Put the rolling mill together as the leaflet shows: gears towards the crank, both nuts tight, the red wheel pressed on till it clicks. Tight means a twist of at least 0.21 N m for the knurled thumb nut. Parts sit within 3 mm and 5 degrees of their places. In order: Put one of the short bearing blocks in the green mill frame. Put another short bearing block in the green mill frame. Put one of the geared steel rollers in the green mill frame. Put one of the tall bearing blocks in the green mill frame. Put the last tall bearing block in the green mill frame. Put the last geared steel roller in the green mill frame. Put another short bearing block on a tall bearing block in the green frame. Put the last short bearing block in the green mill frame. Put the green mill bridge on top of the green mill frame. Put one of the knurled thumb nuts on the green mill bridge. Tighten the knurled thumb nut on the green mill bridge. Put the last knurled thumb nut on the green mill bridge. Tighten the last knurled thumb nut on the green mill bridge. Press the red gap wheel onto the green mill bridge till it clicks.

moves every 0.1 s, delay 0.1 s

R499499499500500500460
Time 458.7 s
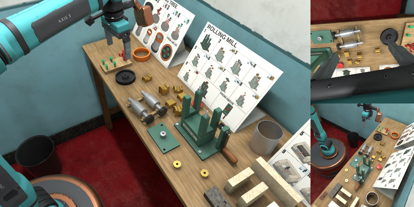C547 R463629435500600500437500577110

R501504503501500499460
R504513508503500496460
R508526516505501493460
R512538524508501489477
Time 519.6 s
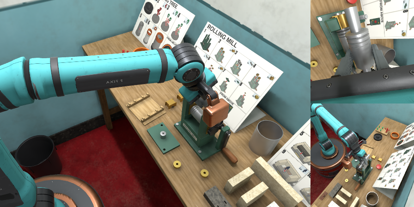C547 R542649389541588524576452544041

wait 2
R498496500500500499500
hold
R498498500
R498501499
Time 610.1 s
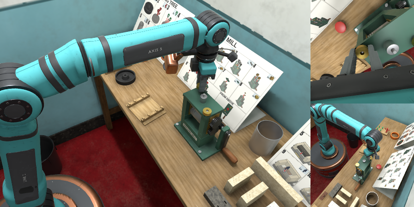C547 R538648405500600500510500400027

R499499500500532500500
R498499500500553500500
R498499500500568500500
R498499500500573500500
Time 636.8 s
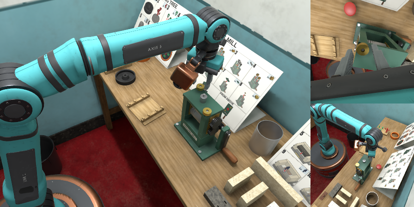C547 R538644406501600500585499447042

R500491517498462488500
R500496520496455486500
R500498522495451485500
R500498522492450484500
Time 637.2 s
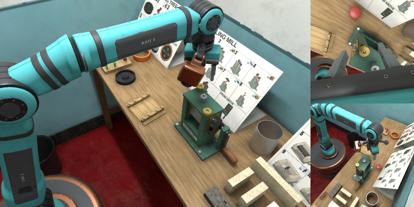C547 R539641410511599501598489481068

R500499522491450484500
R500503521489451484500
R501511521487451484500
R501522519485452483500
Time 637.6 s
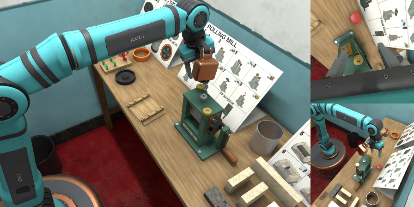C547 R539641417527596503590474535068

R501533518483453482500
R500546516481454482500
R501557514480455483500
R501566512479457483500
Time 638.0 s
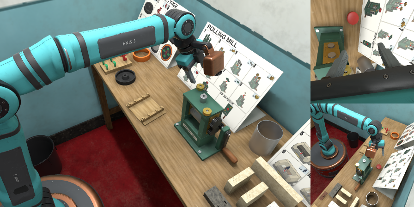C547 R540649423542591504555471578068

R501571511478459484500
R501572509479463485500
R502570508480468486500
R504559506486477490500
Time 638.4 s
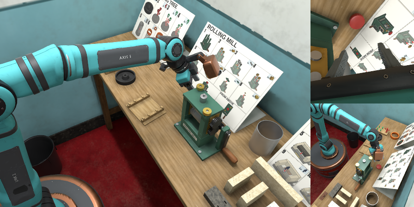C547 R541671427555583506510487599068

R505546504491486494500
R504528502496493497500
hold
hold
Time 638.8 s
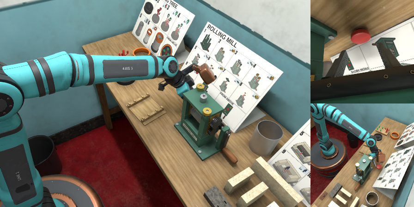C547 R542687429561579507489500599068

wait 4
R500499499
hold
hold
R502505499
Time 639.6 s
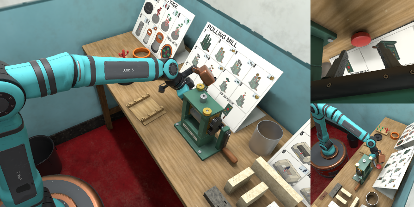C547 R543689429561579507488500599068

R505512500
R507519500
R508522501
R506520500
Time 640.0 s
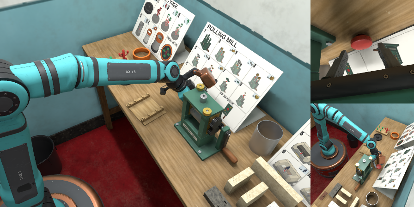C547 R544692429561579507488500599068

R505516500
R502509500
hold
hold
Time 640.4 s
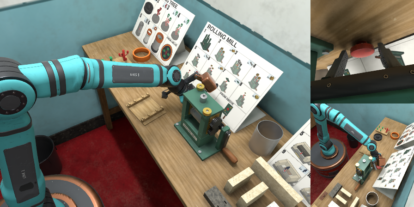C547 R546698429561579507488500599068

hold
R500499500500500500460
R500499499500500500460
R500499499500500500460
R499499499500500500460
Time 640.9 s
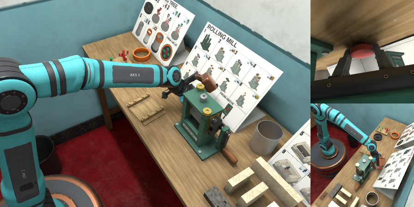C547 R546698429561579507488500599048

R499499500500500500490
R499499500500500500490
R499499500500500500490
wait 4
R499487499
R498473499
R496455498
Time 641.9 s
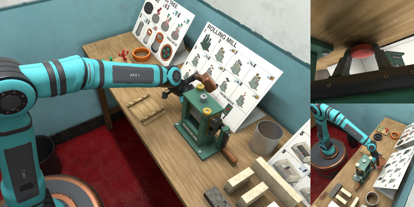C547 R546698429561579507488500599048

R494442497
R492432496
R490427495
R489423494
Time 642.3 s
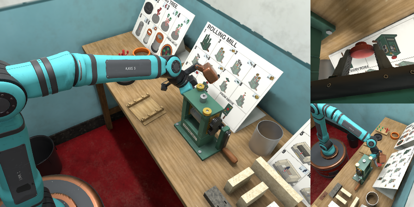C547 R545683428561579507488500599048

R488423493
R488423491
R488424487500499500500
R489425481500497500500
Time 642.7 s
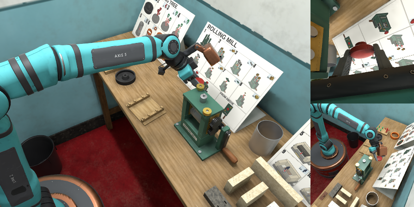C547 R541659426561579507488500599048

R491429473500495500500
R493439463500493500500
R496450454500492500500
R500468444500489500500
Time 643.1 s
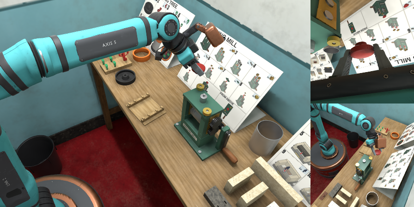C547 R539637419560579510484500599048

R503482437500488499500
R504498438500488499500
R504509445500490499500
R502519461500492499500
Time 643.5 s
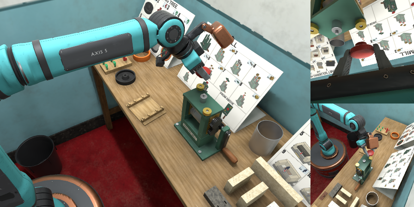C547 R539630401559579517472500596048

R501523476
R500518488
R499510495
R499503498
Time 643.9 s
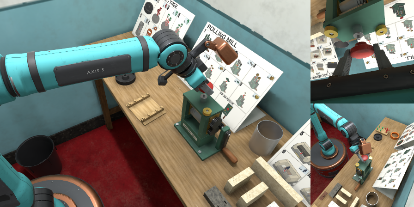C547 R540636391558578521465500594048

hold
hold
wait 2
R499501500
R499503500500500501500
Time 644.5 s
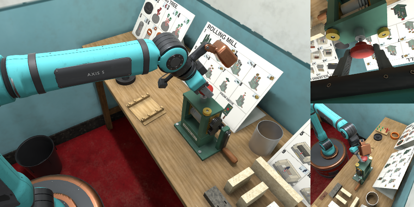C547 R540637391558579521465500594048

R499505500
R499506500
R499506500
R499506500
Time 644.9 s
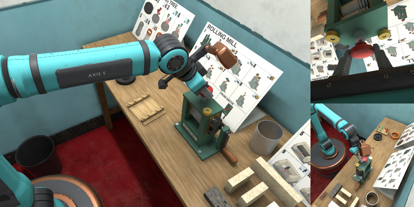C547 R540639391557579521465500594048

R499507500
R499506500
R499504499
hold
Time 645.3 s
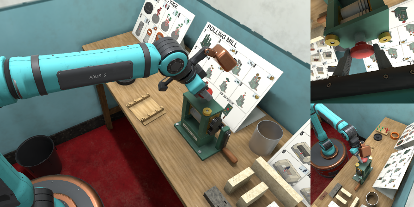C547 R540641391557579522465500594048

hold
R499500500
R499498500
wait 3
R500498499499500499516
hold
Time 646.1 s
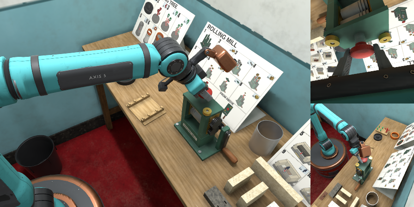C547 R540641391557579522465499594048

hold
R499498500500500500500
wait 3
R492491497
R484482494
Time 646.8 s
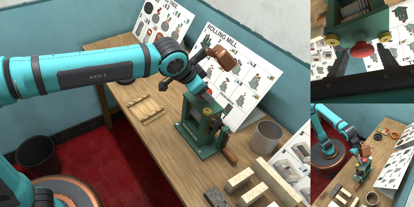C547 R541641391558579521465500594064

R472470490
R462463486
R454460484
R451462483
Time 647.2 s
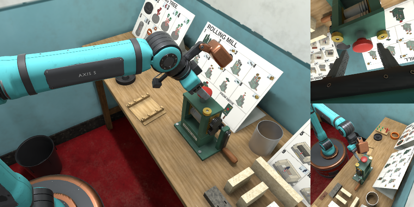C547 R534634388558579521465500594064

R457468484
R466476487
R479485492
hold
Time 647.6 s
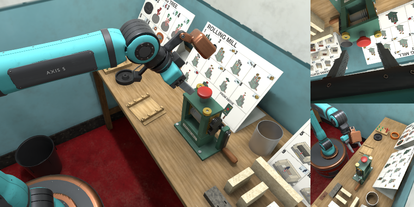C547 R521624383558579522465500594064

hold
hold
hold
hold
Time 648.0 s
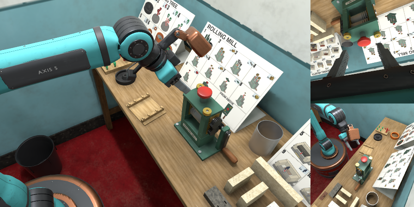C547 R518622383558579521465500594064

hold
hold
hold
hold
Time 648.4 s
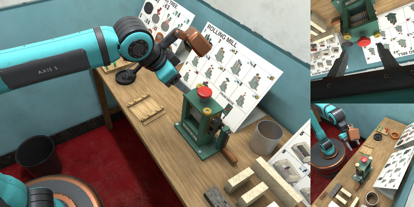C547 R518622383558579521465500594064

hold
hold
hold
hold
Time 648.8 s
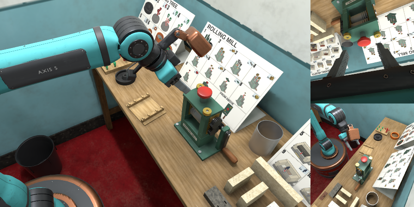C547 R518622383558579521465500594064

done
